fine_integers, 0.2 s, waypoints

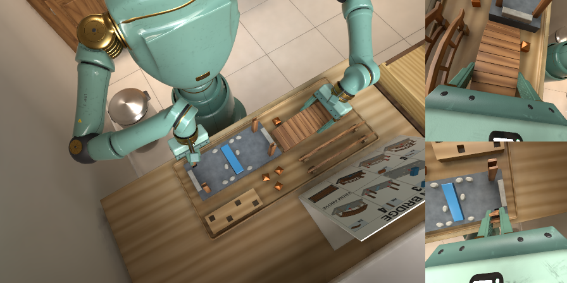R 452 -169 121, 27 -14 -95, 8 -98 16, 16. L 496 258 50, 3 -59 -81, -100 -5 0, 86. Base. Camera 715 -136 923, -34 6 -94, 45 89 -11
45177,-16866,12128,29611,1550,3917,1560,49649,25830,5032,19142,-18174,6302,8632,0,0,0

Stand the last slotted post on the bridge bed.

45155,-16859,11267,29611,1546,3907,45,49675,25840,5002,19158,-18207,6311,7600,2,0,-1
